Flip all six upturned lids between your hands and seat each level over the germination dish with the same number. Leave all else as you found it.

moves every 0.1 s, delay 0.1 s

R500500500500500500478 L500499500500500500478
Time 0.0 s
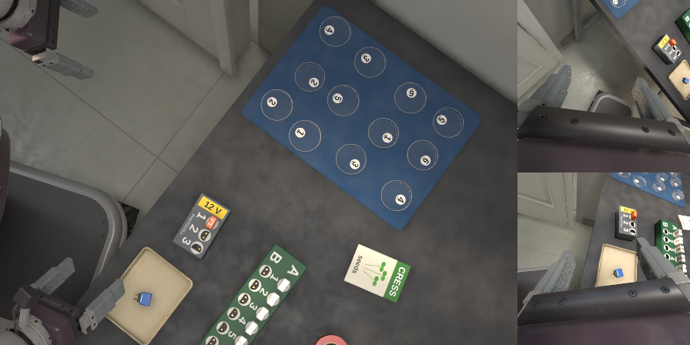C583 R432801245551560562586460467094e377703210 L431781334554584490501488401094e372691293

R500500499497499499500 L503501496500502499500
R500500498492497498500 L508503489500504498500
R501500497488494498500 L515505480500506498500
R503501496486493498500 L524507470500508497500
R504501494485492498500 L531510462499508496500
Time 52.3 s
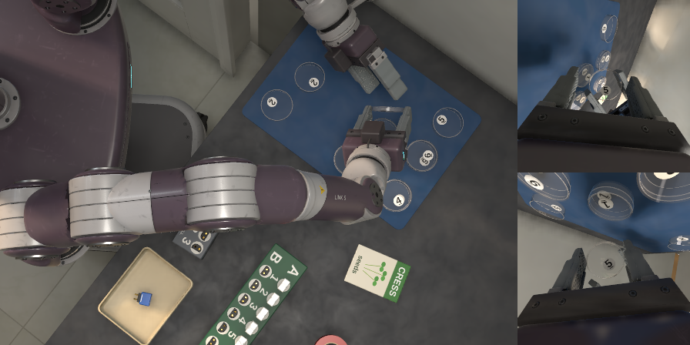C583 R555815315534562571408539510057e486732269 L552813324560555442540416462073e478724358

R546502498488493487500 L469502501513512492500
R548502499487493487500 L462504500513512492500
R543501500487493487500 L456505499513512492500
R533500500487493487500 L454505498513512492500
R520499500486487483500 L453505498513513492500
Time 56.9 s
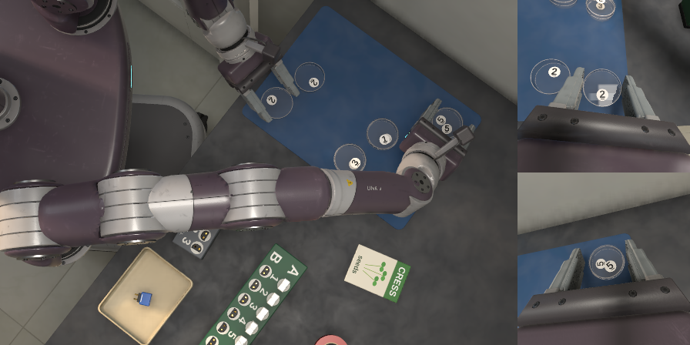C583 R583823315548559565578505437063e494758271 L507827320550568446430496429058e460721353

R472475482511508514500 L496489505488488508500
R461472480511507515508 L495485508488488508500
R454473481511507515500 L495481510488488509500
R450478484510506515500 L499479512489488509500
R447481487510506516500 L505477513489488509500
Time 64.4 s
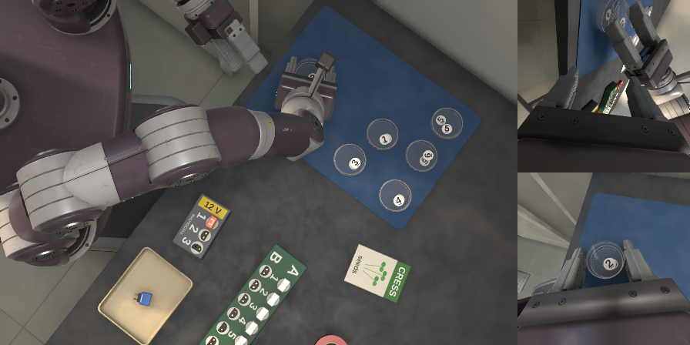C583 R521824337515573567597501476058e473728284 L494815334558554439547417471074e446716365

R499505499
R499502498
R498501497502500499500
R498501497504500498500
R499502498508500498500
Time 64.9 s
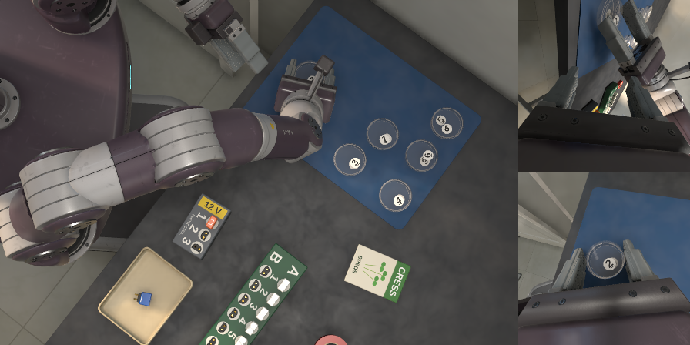C583 R521826337516572568597501476058e473730283 L494815334558554439547417471074e446716365

R499502499511500498500
R499501499508500498500
hold
hold
hold
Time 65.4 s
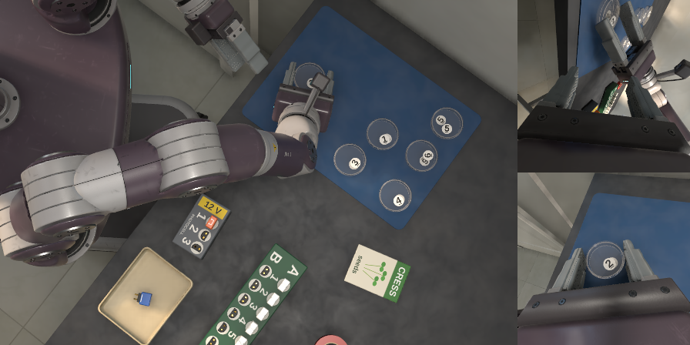C583 R521827336518563576597501476058e475734281 L494815334558554439547417471074e446716365

R499499500500500500510
R499499500500500500506
hold
hold
R499497499
R499491499
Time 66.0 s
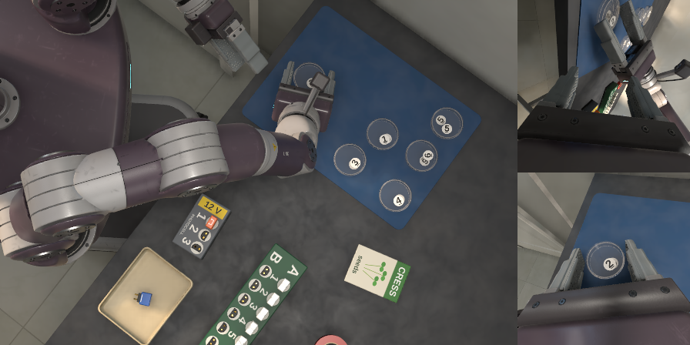C583 R521827336518563576597501476064e475734281 L494815334558554439547417471074e446716365

R499484499
R498482494
R496482486
R493480473
R491479461500500500508
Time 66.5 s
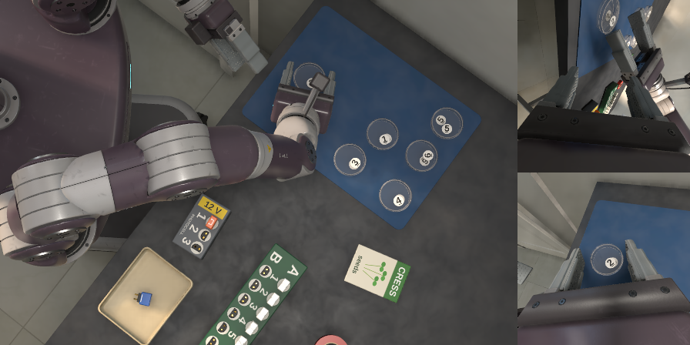C583 R520819332518563576597500476064e470726276 L494815334558554439547417471074e446716365

R489480456
R489483458
R491488467
R494492477
R497496488
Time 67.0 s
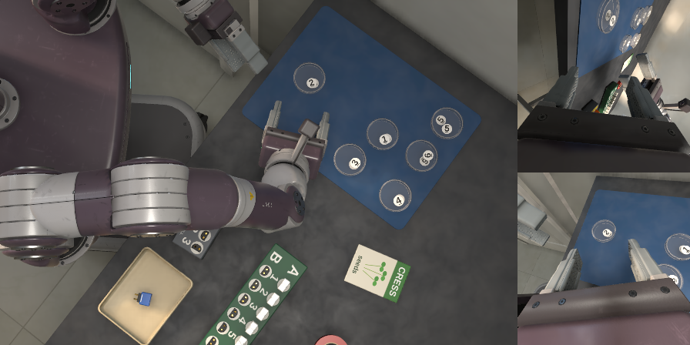C583 R515810312519562576597500476072e465719266 L494815334558554439547417471074e446716365

hold
hold
hold
hold
hold
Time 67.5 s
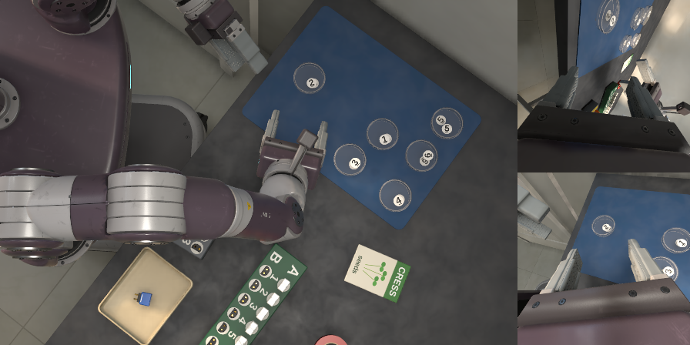C583 R514810310518563576597500476072e465718264 L494815334558554439547417471074e446716365

hold
hold
hold
hold
hold
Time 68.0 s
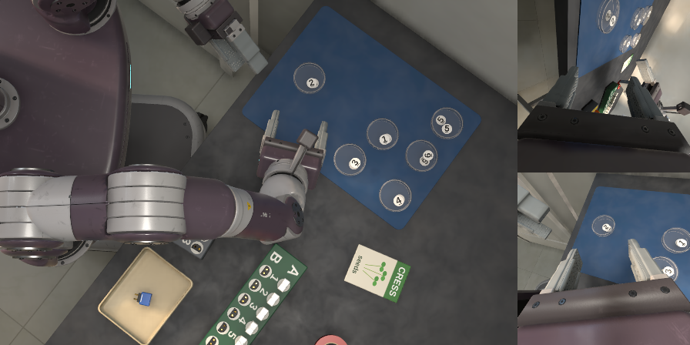C583 R514810309518563576597500476072e465718264 L494815334558554439547417471074e446716365

done
